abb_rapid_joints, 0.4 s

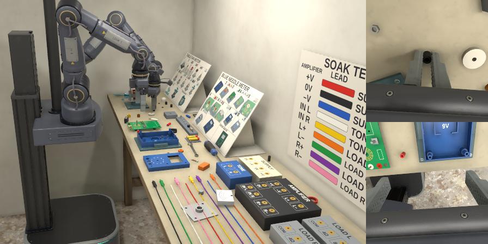R joints 6 -2 -2 121 -23 60 4, 321 -300 168, 0 0 -100, 0 -100 0, 110. L joints -16 46 -3 99 -26 44 9, 473 102 22, 0 1 -100, -43 -90 -1, 12. Torso joints 477. Base. Camera 34 -1836 646, 28 90 -34, 96 -29 3
T_ROB_R: MoveAbsJ [6.0,-1.9,-1.8,120.7,-23.0,60.5,3.5], vmax, fine, tool0;
T_ROB_R: g_MoveTo 110.0;
T_ROB_L: MoveAbsJ [-15.9,45.8,-3.0,98.7,-26.1,43.7,8.5], vmax, fine, tool0;
T_ROB_L: g_MoveTo 11.9;
Set_torso [477.3];
Set_base [0.0,0.0,0.0];

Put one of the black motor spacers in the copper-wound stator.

T_ROB_L: MoveAbsJ [-17.3,38.4,-1.2,97.0,-23.8,53.1,6.6], vmax, fine, tool0;
T_ROB_L: g_MoveTo 0.0;
Set_base [0.1,0.0,0.0];
